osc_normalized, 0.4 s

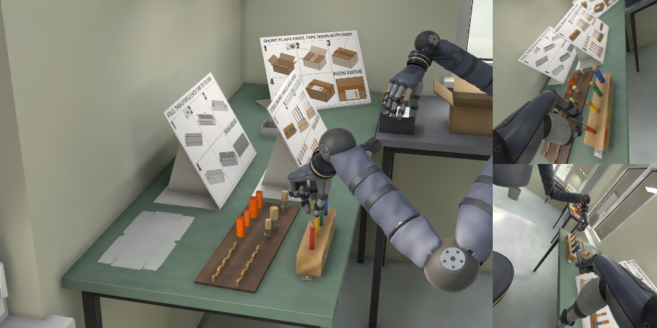R 370 -301 1023, 6 20 -98, 28 94 21, 96, tips 15 -12 123, 21 106 124, 4 106 125, -13 107 122, -28 104 102. L 494 219 951, 0 -5 -100, -71 71 -4, 4, tips 15 -35 124, 24 -53 126, 6 -56 125, -10 -40 63, -21 -39 57. Base. Camera 175 1544 1618, 31 -87 -38, -94 -34 0

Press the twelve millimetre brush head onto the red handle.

[0.000, 0.000, 0.000, 0.000, 0.000, 0.000, -1.00, 0.000, 0.000, 0.000, 0.000, 0.000, 0.000, 0.000, 0.000, 0.000, 0.000, 0.000, 0.000, 0.000, 0.000, 0.000, -0.003, 0.000, -0.068, -0.010, -0.002, 0.000, 1.00, 0.004, -0.008, 0.000, 0.000, 0.000, 0.000, 0.000, 0.000, 0.000, 0.001, -0.005, -0.014, 0.000, -0.008, -0.015, 0.000, 0.000, 0.000]
